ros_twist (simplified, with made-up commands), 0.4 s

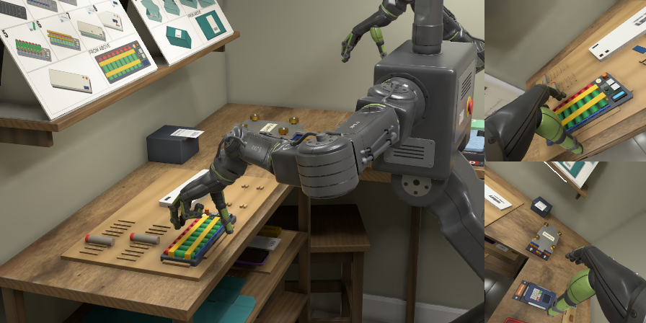R 266 -380 267, 0 0 -100, 100 0 0, 96, tips 15 -12 123, 21 106 124, 4 106 125, -13 107 122, -28 104 102. L 395 357 56, 0 0 -100, -100 -9 0, 96, tips 15 11 123, 23 -102 126, 7 -104 126, -10 -40 65, -22 -40 58. Base. Camera -307 1585 721, 41 -84 -35, -90 -43 -3

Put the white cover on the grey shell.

right_twist: {linear: {x: -0.001, y: 0.000, z: 0.000}, angular: {x: 0.00, y: 0.00, z: 0.00}}
right_gripper: {position: 0.096}
right_thumb: {thumb_x: 0.000, thumb_y: 0.000, thumb_z: 0.000}
right_index: {index_x: 0.000, index_y: 0.000, index_z: 0.000}
right_middle: {middle_x: 0.000, middle_y: 0.000, middle_z: 0.000}
right_ring: {ring_x: 0.000, ring_y: 0.000, ring_z: 0.000}
right_little: {little_x: 0.000, little_y: 0.000, little_z: 0.000}
left_twist: {linear: {x: 0.014, y: -0.025, z: 0.002}, angular: {x: 0.00, y: 0.00, z: 0.00}}
left_gripper: {position: 0.094}
left_thumb: {thumb_x: 0.000, thumb_y: -0.014, thumb_z: 0.002}
left_index: {index_x: 0.000, index_y: 0.013, index_z: 0.001}
left_middle: {middle_x: 0.000, middle_y: 0.012, middle_z: -0.002}
left_ring: {ring_x: 0.000, ring_y: 0.000, ring_z: 0.000}
left_little: {little_x: 0.002, little_y: -0.001, little_z: 0.004}
cmd_vel: {linear: {x: 0.000, y: 0.000}, angular: {z: 0.000}}
